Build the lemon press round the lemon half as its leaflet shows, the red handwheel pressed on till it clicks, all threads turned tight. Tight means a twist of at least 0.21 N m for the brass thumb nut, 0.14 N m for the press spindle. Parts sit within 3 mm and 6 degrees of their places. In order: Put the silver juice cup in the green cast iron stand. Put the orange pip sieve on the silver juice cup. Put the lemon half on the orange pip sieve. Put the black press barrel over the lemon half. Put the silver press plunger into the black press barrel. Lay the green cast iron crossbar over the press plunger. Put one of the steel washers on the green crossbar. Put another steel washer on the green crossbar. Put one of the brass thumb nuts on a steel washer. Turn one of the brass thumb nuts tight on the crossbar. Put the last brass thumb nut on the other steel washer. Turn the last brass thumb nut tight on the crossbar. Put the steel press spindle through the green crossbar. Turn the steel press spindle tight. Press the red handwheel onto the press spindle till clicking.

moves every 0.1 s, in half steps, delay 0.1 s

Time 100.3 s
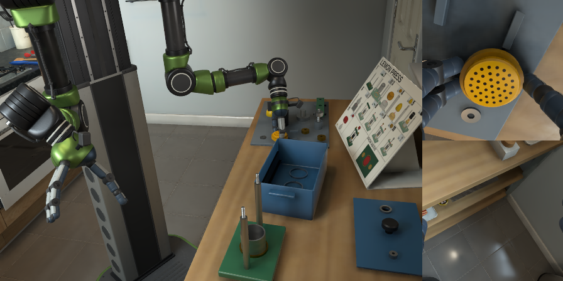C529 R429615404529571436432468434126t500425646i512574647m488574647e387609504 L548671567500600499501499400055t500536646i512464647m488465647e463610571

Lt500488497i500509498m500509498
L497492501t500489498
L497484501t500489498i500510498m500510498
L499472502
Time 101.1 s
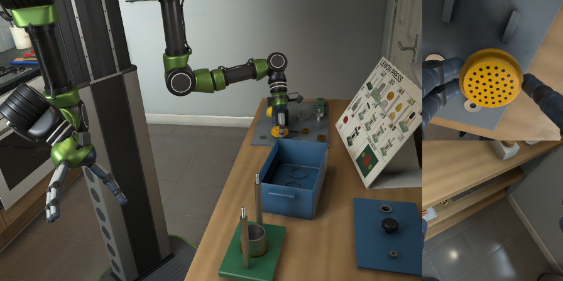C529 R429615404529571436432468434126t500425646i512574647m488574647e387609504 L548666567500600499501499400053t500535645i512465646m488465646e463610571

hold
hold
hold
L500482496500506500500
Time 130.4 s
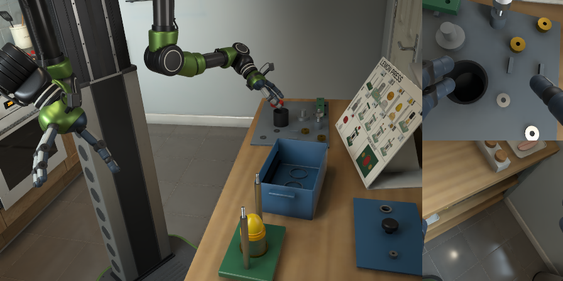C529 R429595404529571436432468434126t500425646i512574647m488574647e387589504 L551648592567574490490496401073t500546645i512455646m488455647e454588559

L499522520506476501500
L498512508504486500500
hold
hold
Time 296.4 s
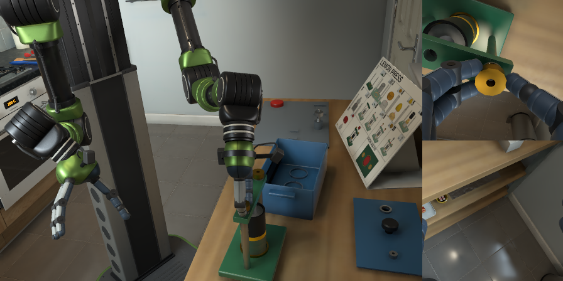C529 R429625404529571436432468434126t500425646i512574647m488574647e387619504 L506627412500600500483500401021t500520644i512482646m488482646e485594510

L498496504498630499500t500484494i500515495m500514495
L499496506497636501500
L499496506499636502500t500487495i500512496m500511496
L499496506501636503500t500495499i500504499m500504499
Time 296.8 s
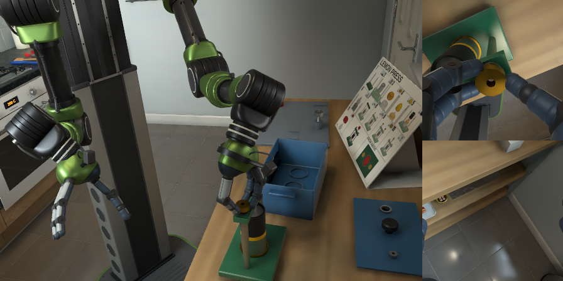C529 R429625404529571436432468434126t500425646i512574647m488574647e387619504 L505627412501600499419501441020t500520644i512483646m488482645e491588505

L499496506501628503500t500500499i500499500m500499500
L497496505501590503500t500501500i500498500m500498500
L497496505501546503500
hold
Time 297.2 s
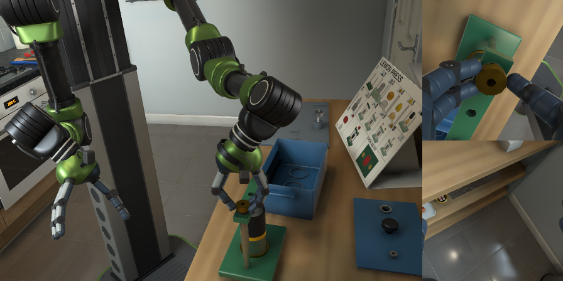C529 R429625404529571436432468434126t500425646i512574647m488574647e387619504 L505627412500600499400500505024t500522644i512480646m488480646e495572494

hold
hold
L501498503498456499500i500502499
L502498501498410499500
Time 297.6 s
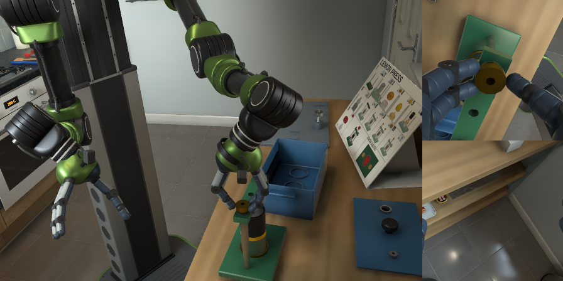C529 R429625404529571436432468434126t500425646i512574647m488574647e387619504 L505627412499600500400499507025t500521644i512479646m488480646e495570493

L501500503500378500500
L501498503500370500500
L499498502500368500500
L499498502498368499500t500502501i500498501m500498501
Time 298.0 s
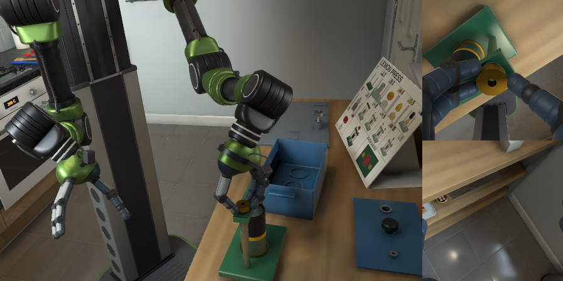C529 R429625404529571436432468434126t500425646i512574647m488574647e387619504 L506627412501600500426501433025t500522644i512481645m488480646e491587504

L500498500497368501500t500497500i500501500m500502500
L500498500497384501500t500491498i500506499m500507499
L499498502498458499500t500482493i500514495m500515495
L498498504498542499500t500476488i500520492m500520492
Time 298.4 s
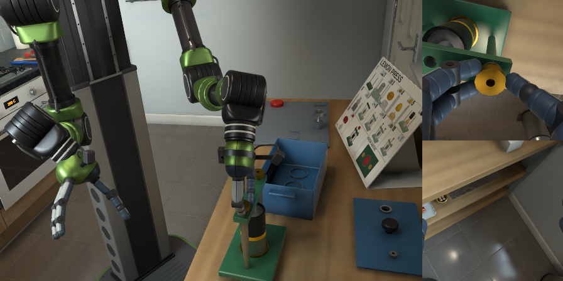C529 R429625404529571436432468434126t500425646i512574647m488574647e387619504 L506627412500600500482500402021t500519644i512481646m488481646e486593509

L498498504498604499500t500478489
L497498505500628500500t500479490i500519493m500518493
L499496506500634500500t500480491
L499496506499634502500t500482493i500516495m500516495
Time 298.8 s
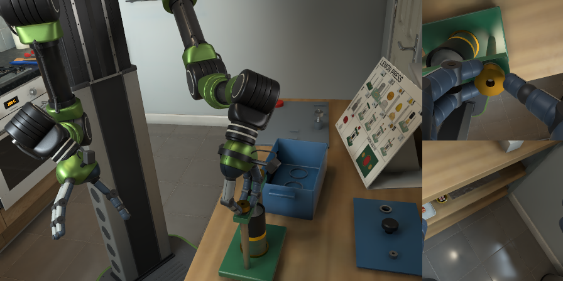C529 R429625404529571436432468434126t500425646i512574647m488574647e387619504 L505627412501600500431501427018t500518643i512483645m488482645e489590507

L499496506499632502500t500486495i500513496m500512496
L499496506501618503500t500490497i500509498m500508498
L500498504501544503500t500496499i500503499m500503499
L500498504501458503500t500500499i500499500m500499500
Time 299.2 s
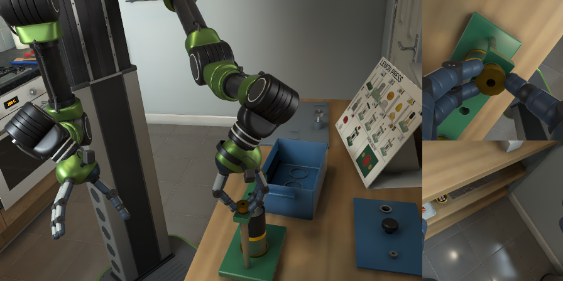C529 R429625404529571436432468434126t500425646i512574647m488574647e387619504 L505627412501600499400500494019t500519644i512483646m488482646e494576497

L501498503499396502500t500501499i500498499m500498499
L501498503500372500500
L501498503500368500500i500499500m500499500
L499498502497368501500t500503502i500498501m500498501
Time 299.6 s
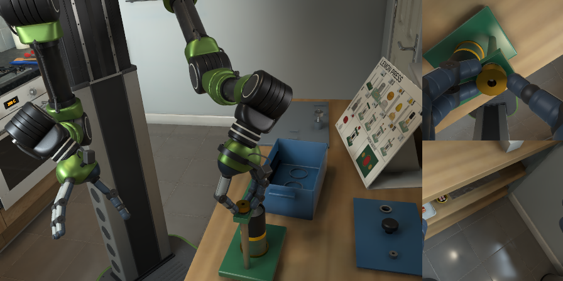C529 R429625404529571436432468434126t500425646i512574647m488574647e387619504 L506627412501600500420501440024t500521644i512481645m488480645e492584502

L500498500497368501500t500498500i500502500m500502500
L502498501497382501500t500491498i500508498m500508498
L499498502498458499500t500480492i500516495m500516495
L498498504498544499500t500476489i500520492m500520492
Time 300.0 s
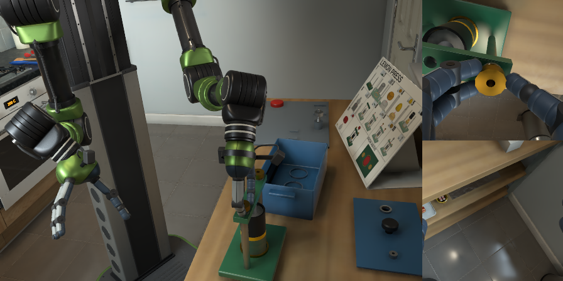C529 R429625404529571436432468434126t500425646i512574647m488574647e387619504 L506627412500600500482500402021t500519644i512482646m488481646e487593509

L498498504499604497500
L498498504500626500500i500519493m500519493
L497496505499632502500t500479491i500517494m500518494
L497496505499634502500t500482493i500515495m500516495
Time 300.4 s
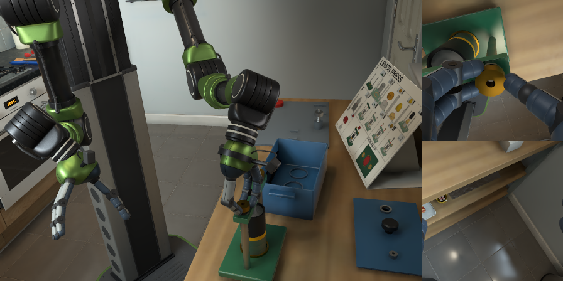C529 R429625404529571436432468434126t500425646i512574647m488574647e387619504 L506627412501600500432501427018t500518643i512484645m488483645e489590506

L499496506499634502500t500486495i500512496m500512496
L497496505499618502500t500491497i500508497m500508497
L497498505501542503500t500497499i500503499m500503499
L498498504501456503500t500500499i500499500m500499500
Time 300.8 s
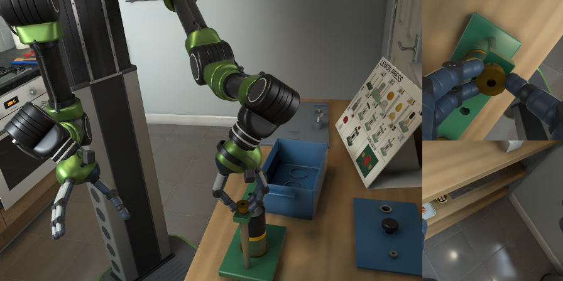C529 R429625404529571436432468434126t500425646i512574647m488574647e387619504 L505627412500600499400500494019t500519644i512483646m488482646e494576497

L501498503500396500500t500502500i500498500m500498500
L501498503500374500500
L501498503499368502500
L499498502497366501500t500503502i500499501m500499501
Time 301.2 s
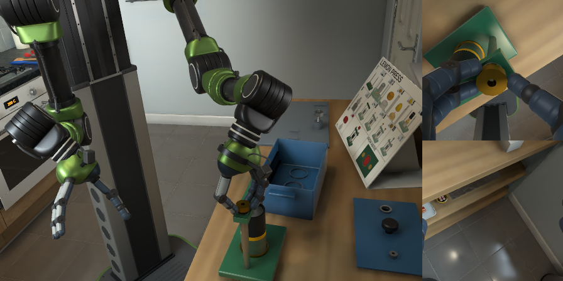C529 R429625404529571436432468434126t500425646i512574647m488574647e387619504 L506627412500600500426501433024t500522644i512481646m488480646e491587504

L500498500498368499500t500501502i500497501m500498501
L500498500498382499500t500499501i500502500m500502500
L499498502498458499500t500487496i500511497m500511497
L498498504498542499500t500477490i500520493m500519493
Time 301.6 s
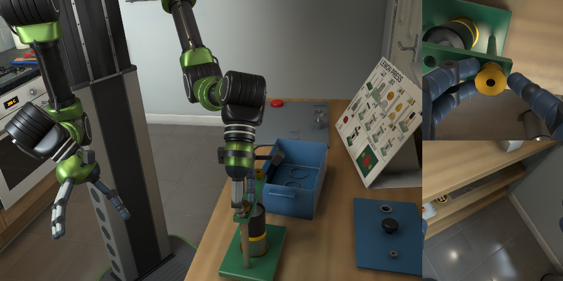C529 R429625404529571436432468434126t500425646i512574647m488574647e387619504 L506627412500600500482500402025t500522645i512480647m488480646e486593509

L498498504498606499500t500476489i500521492m500520492
L498498504498628499500t500482493i500517494m500514495
L498496504499632502500t500487496i500513496m500510497
L498496504499632502500t500490497i500510497m500508498
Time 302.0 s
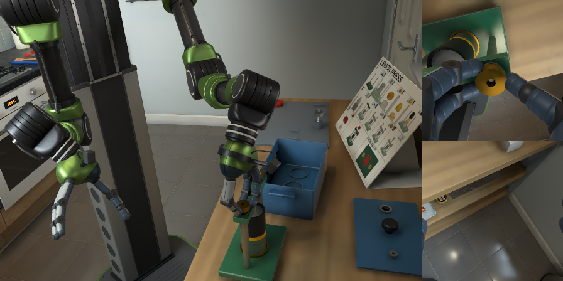C529 R429625404529571436432468434126t500425646i512574647m488574647e387619504 L505627412501600500431501427019t500519644i512482646m488483646e489590507

L500496504499632502500t500496499i500504499m500503499
L497496505499626502500t500500499i500499500m500499500
L497496505501588503500t500502500i500498500m500498500
L497496505501546503500i500498500m500498500
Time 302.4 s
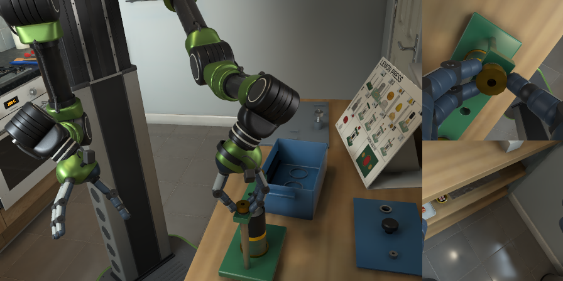C529 R429625404529571436432468434126t500425646i512574647m488574647e387619504 L505627412500600499400500496022t500521644i512481647m488482646e494576497

Lt500501500
hold
Lt500499499m500500499
L500498504500492500500
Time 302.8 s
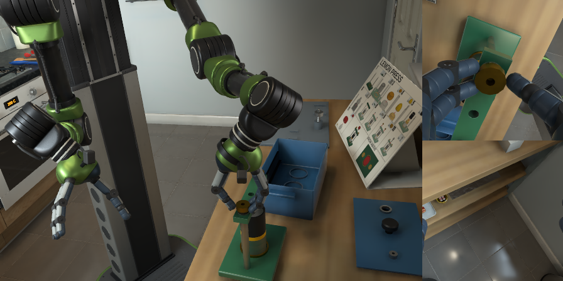C529 R429625404529571436432468434126t500425646i512574647m488574647e387619504 L505627412499600499400499508025t500522644i512479647m488480646e495571494

L501498503500454500500t500499500i500500499
L502500501500410500500
L501500503500380500500
L501498503500368500500
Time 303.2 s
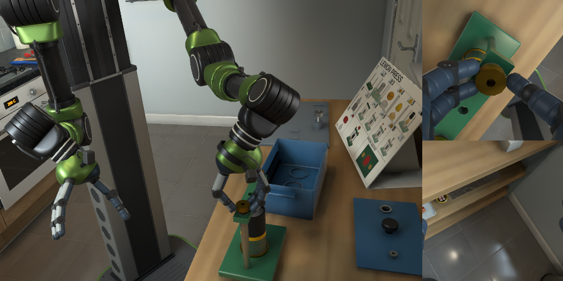C529 R429625404529571436432468434126t500425646i512574647m488574647e387619504 L505627412500600499403500475025t500522644i512479646m488480645e494577497

L499498502500366500500
L499498502498366499500t500502501i500499501m500498501
L499498502498366499500t500498500i500502500m500501501
L502498501497382501500t500490497i500508498m500506499
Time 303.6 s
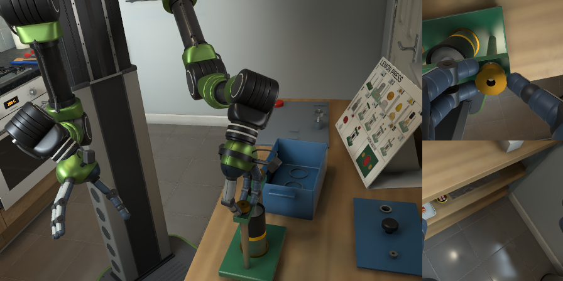C529 R429625404529571436432468434126t500425646i512574647m488574647e387619504 L506627412501600500452501412026t500522645i512478646m488479646e489590507

L499498502497458501500t500479491i500517494m500516494
L498498504498544499500t500474487i500521491m500522491
L498498504500606500500t500478489i500519492m500520492
L498498504500630500500t500478490i500518493m500518493
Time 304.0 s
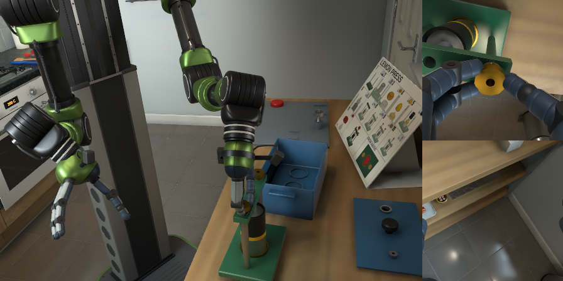C529 R429625404529571436432468434126t500425646i512574647m488574647e387619504 L506627412501600500458500409018t500517643i512483645m488482645e488592508

L499496506499636502500t500479491i500517494
L499496506499636502500t500481492i500515495m500516495
L499496506499636502500t500485494i500513496m500513496
L499496506499622502500t500489496i500508497m500509497
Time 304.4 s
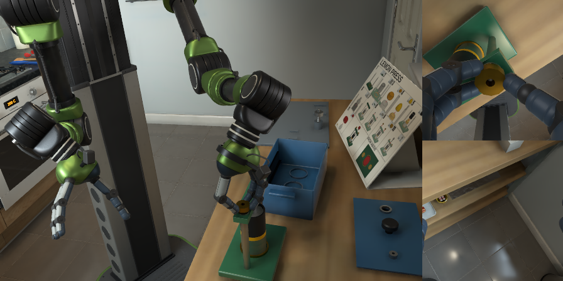C529 R429625404529571436432468434126t500425646i512574647m488574647e387619504 L505627412501600500409501459018t500518643i512483645m488482645e492584502

L500496504498546504500t500496499i500503499m500503499
L501498503501458503500t500501500i500499500m500499500
L501498503501394503500t500502500i500498500m500498500
L501498503500372500500
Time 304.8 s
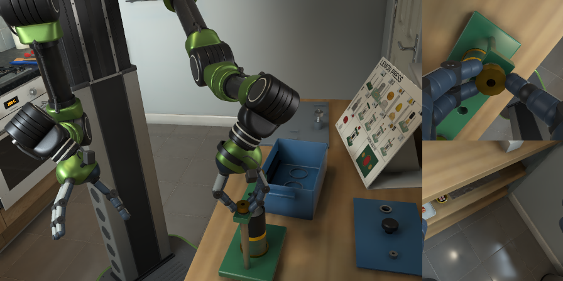C529 R429625404529571436432468434126t500425646i512574647m488574647e387619504 L505627412500600499403500475022t500520644i512482646m488481646e494577497

L501498503499366502500
L499498502498366499500t500502501i500499501m500499501
L500498500498366499500t500498500i500502500m500502500
L500498500498380499500t500492498i500506498m500507498
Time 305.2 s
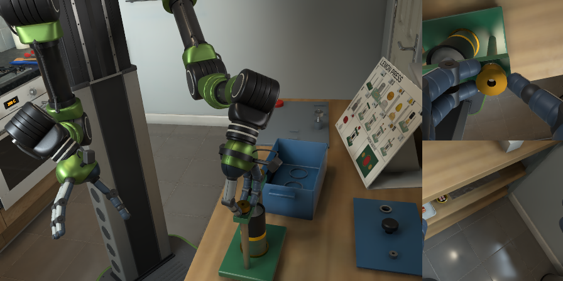C529 R429625404529571436432468434126t500425646i512574647m488574647e387619504 L506627412501600500452501413026t500522644i512480646m488479646e489590507

L499498502497456501500t500483493i500514495m500514495
L498498504498544499500t500475488i500521492m500521492
L497498505500608500500t500477489
L497498505500630500500
